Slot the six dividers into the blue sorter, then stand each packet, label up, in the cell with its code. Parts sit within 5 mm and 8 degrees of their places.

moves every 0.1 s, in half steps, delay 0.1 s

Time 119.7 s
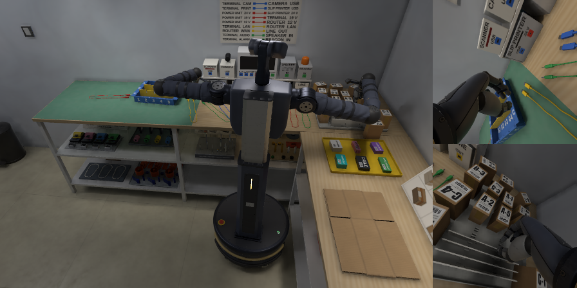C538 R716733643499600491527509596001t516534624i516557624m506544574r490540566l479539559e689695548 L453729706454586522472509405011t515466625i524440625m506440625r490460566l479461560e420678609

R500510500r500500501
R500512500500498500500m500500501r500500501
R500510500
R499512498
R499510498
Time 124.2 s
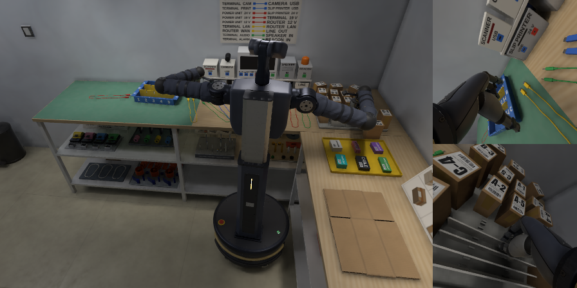C538 R716749642499600491527509596000t515541625i517555626m506544569r490540561l479539556e687701547 L456728705455588513488508401071t515512623i515396624m506457574r490460566l479461560e423676616

R500412500i501490497m500500497r500501497l500500498 L520498495497464490500
R496404500e507476503 L517498494497466490500e521480541
R484410500m500500497r500501498l500501498e510456501 L517498494498466492500
R467426499e508456493 L518498496499464491500
R440448501m500501498r500501498l500501498e503478493 L520500495499464491500
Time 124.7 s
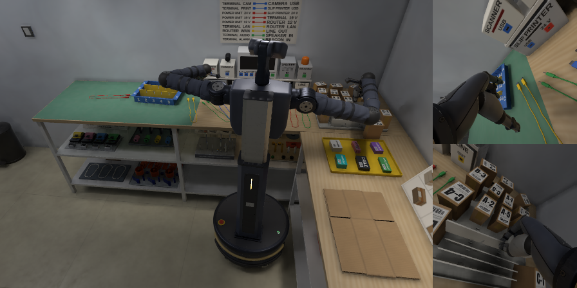C538 R714726642499600491527509596000t515541625i517554626m506544565r490541558l479540553e690691547 L461728703461592497521506402071t515512623i515396624m506457574r490460566l479461560e428672626

R412472502e499504494 L519500493499466491500
R399486503 L519500493499466491500
R392492503t502509497r499502499l500501499 L517498494499464491500
R387494503 L517498494501464490500
R389494502e505476511 L518498491502466492500
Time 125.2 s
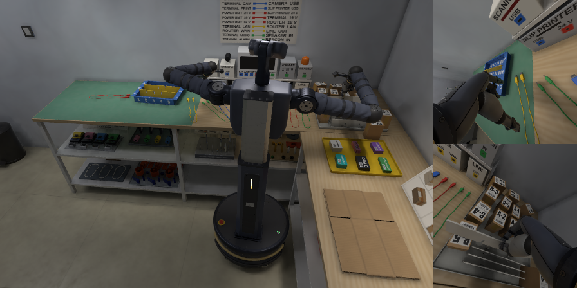C538 R689720643499600491527508596000t515541625i517554626m506545563r490543556l478541551e690690547 L467728701472595486552502415071t515512623i515396624m506457574r490460566l479461560e433670634

R393492502e504498521 L516500492502466492500
R402494504e501528537 L516500492504466491500
R425496504 L519500493504464491500
R450498502 L519498493505464492500
R475498501 L519498493505466492500
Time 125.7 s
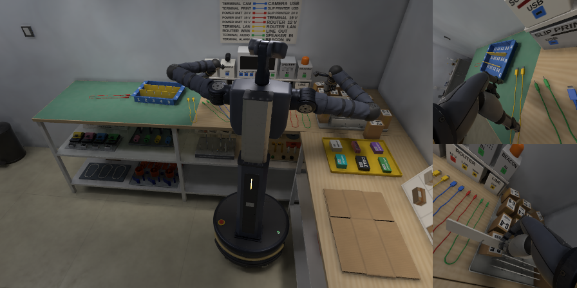C538 R665719643499600492527508596000t515541625i517554626m506545563r490543556l478542550e690694554 L472728699486597482577499436071t515512623i515396624m506457574r490460566l479461560e438669640

L517500490505466492500
L517498490505466492500
L518498491506464494500
L518500491506464494500e513496513
L518500491508466493500e516494514
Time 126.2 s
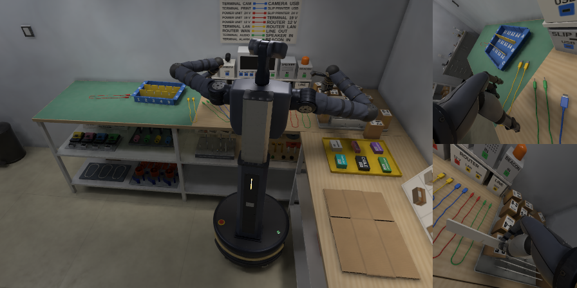C538 R663719644499600491527509596000t515541625i517554626m506545563r490543556l478542550e690695555 L477728697498599485593497464071t515512623i515396624m506457574r490460566l479461560e441670644

L520500490509466495500e514488512
L520500490507466496500e513484511
L519498489507464496500e516480511
L520498490509464495500e515478510
L518498491510466497500e514476508
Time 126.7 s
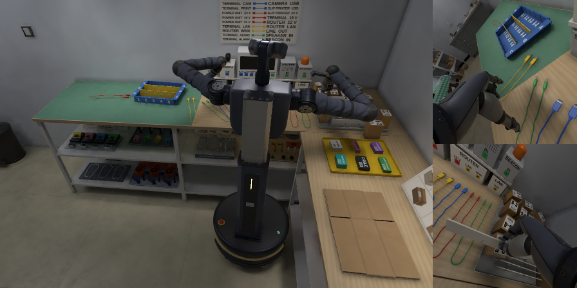C538 R663719644499600491527509596000t515541625i517554626m506545563r490543556l478542550e690695555 L483728694506600493600494495071t515512623i515396624m506457574r490460566l479461560e445665647

L515500491508470498500e514480508
L512500493505478497500
L510500497503486498500
L503500498502492499500
hold
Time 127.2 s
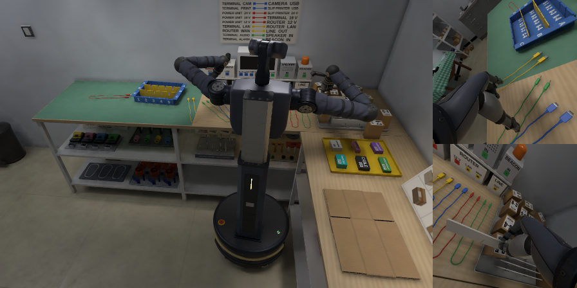C538 R663719644499600491527509596000t515541625i517554626m506545563r490543556l478542550e690695555 L486728693509600500598491516071t515512623i515396624m506457574r490460566l479461560e447663648

hold
hold
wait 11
B500500499
B500500489
B500500472
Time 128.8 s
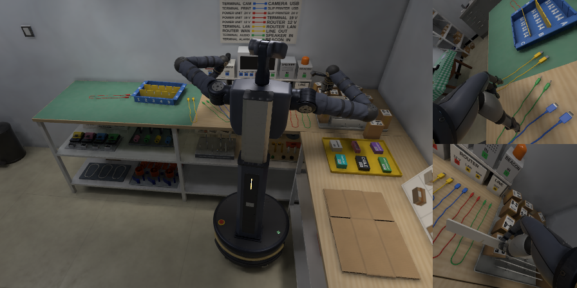C538 R664719643499600491527509596000t515541625i517554626m506545563r490543556l478542550e690695554 L487728694509600500598491516071t515512623i515396624m506457574r490460566l479461560e448663649

R503500498 L504500500 B500500454
L507498500 B500500443
B500500440
R501500497 B500500446
B500500459
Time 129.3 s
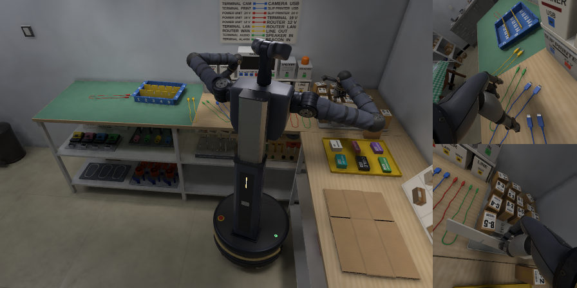C538 R679719619497600492545509589000t515541625i517554626m506545563r490543556l478542550e687695527 L516728703509600499600491496071t515512623i515396624m506457574r490460566l479461560e468663667

R496498500 B500500477
B500500491
R498500504 L496502500 B499500494
B498500487
L499498498 B498500478
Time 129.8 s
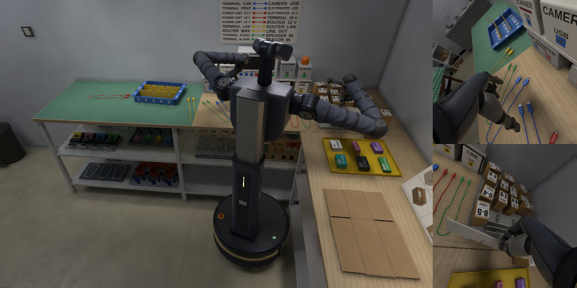C538 R681719611496600492550509586000t515541625i517554626m506545563r490543556l478542550e685695519 L523728705509600498599491491071t515512623i515396624m506457574r490460566l479461560e474663671

L503496498 B497500471
B496500464
R501500497 B496500457
B495500450
L502500499 B494500445
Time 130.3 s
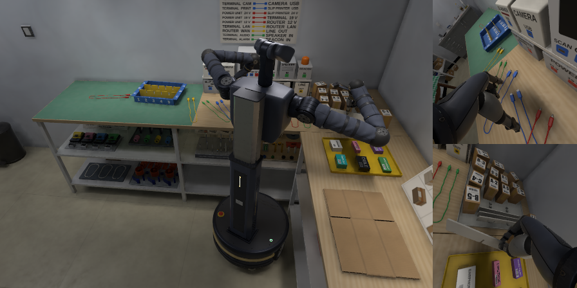C538 R687719590495600492562509578000t515541625i517554626m506545563r490543556l478542550e677695498 L544728705508600497597491477071t515512623i515396624m506457574r490460566l479461560e490663679

B493500440
B493500434
B493500429
L500500500 B493501425
B492501422
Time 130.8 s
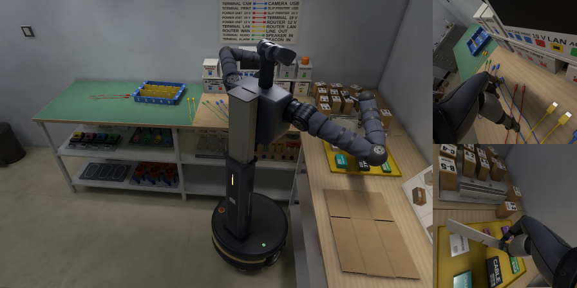C538 R689719553494600494579509560000t515541625i517554626m506545563r490543556l478542550e657695466 L579728699507600495588491454071t515512623i515396624m506457574r490460566l479461560e520663687

R501498497 B491501419
B491501417
Rt503508497i501490496m500500499 B491501415
B491501414
L500500500 B491501414
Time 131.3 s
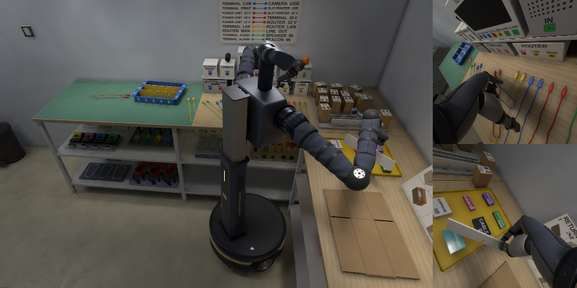C538 R679719506492600496594509533000t516540625i516553625m506545563r490543556l478542550e621694434 L619728680505600493570491429071t515512623i515396624m506457574r490460566l479461560e559663686

B491501414
B491501415
B491501417
R498500501 B492501419
B492501422
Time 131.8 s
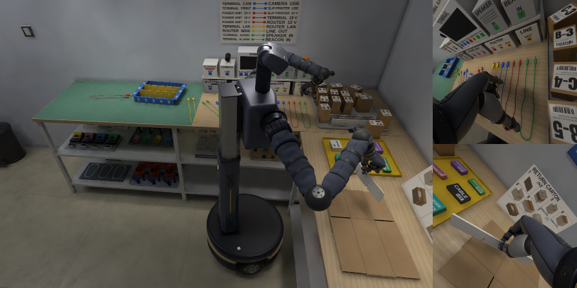C538 R655719465491600499600509503000t516540625i516553625m506545563r490543556l478542550e578694414 L651728649503600492545491411071t515512623i515396624m506457574r490460566l479461560e596663673

B492501425
B493501429
B493501433
B494501438
L499500503 B494501444
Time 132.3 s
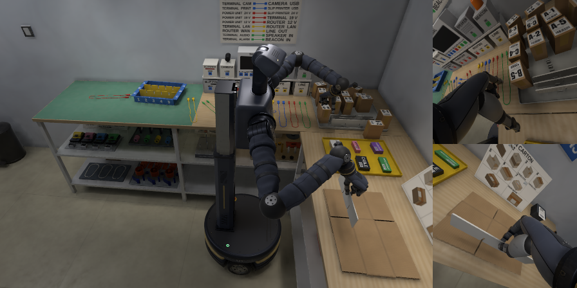C538 R625719438491600501597509477000t516540625i516553625m506545563r490543556l478542550e538694409 L669728617501600491520491402071t515512623i515396624m506457574r490460566l479461560e622663654

R501500502t501509497i502492497 B495501450
B495501456
R501498502 B496501462
B497500469
L499500503 B498500476
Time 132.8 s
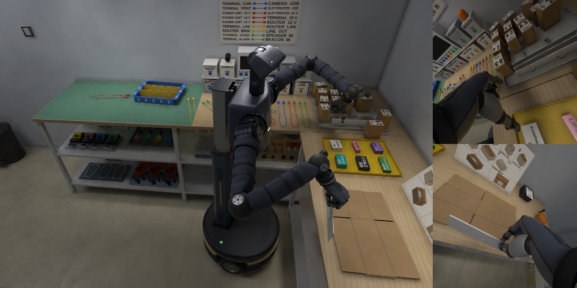C538 R605719426492600502592509462000t516540625i517553626m506545563r490543556l478542550e514695410 L675728596499600491505491400071t515512623i515396624m506457574r490460566l479461560e635663640

B499500483
R504500502 B499500491
hold
R501500502
hold
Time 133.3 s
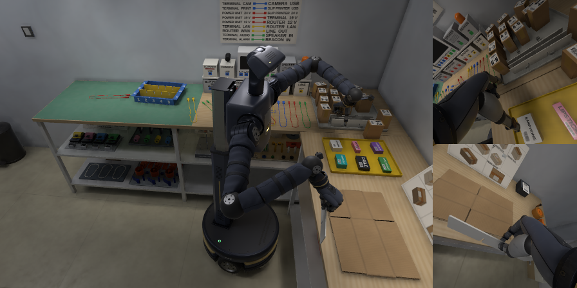C538 R601719424492600503591509459000t516540625i517553626m506545563r490543556l478542550e510695411 L676728592499600491502491400071t515512623i515396624m506457574r490460566l479461560e638663637

hold
hold
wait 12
R515500505500496500500 L509502511t500488501i500507501
R532500511499488498500 L523504526t500483501i500512501
R559500520498480497500 L540508546t500485501i500512501
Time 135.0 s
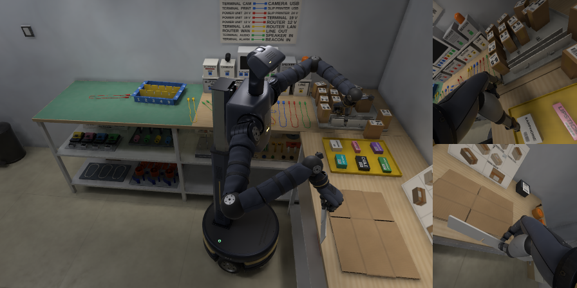C538 R603719425492600503592509461000t516540625i517553626m506545563r490543556l478542550e514699411 L678728593499600491502491400061t515506624i515401626m506457574r490460566l479461560e637663638

R582500527498472497500 L554512561t500488500i500507499
R595498533500468496500 L562514570t500486500i500508499
R599498536500466496500 L566514574t500487500i500509499e495508510
R601500535499466494500 L566512577t500489500i500511500e495504508
R600500533499466494500 L567510576t500491500i500512500e502504499
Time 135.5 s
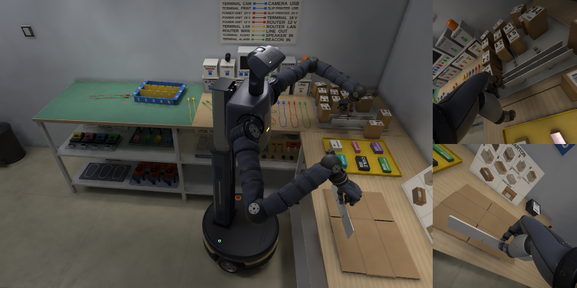C538 R626719433495600500599505488000t516540625i517553626m506545563r490543556l478542550e541709415 L693731610498600491502491400031t515484624i515417625m506457574r490460566l479461560e635666642

R600500533499466494500 L566512574t500492500i500512500
R600500533500466493500 L566514574502502499500t500492500i500512500
R600500533500466493500 L563514572t500491500i500512500
R600500533500466493500 L559512567t500499499i500502499
R600500533500466493500 L545508550t501489497i501511497m500500498r500500499l500499498
